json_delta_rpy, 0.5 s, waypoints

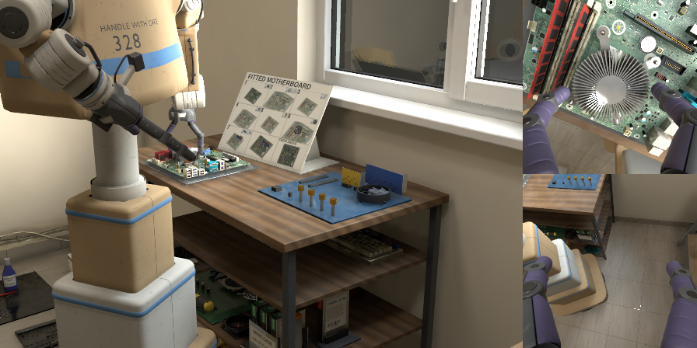R 323 -312 369, 19 74 -65, 93 -35 -12, 126, tips 0 -74 146, 0 74 147. L -184 614 69, 0 11 -99, 100 2 0, 93, tips 0 56 146, 0 -55 147. Base. Camera 921 -1224 651, -39 87 -30, 91 41 -1

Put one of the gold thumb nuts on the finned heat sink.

{"right": {"position": {"x": 0.0, "y": -0.2, "z": 0.0}, "rotation": {"roll": 0.0, "pitch": -0.1, "yaw": 0.0}}, "left": {"position": {"x": -0.1, "y": -0.9, "z": 17.2}, "thumb": {"thumb_x": 0.0, "thumb_y": -0.1, "thumb_z": 0.0}, "index": {"index_x": 0.0, "index_y": -0.4, "index_z": 0.0}}}
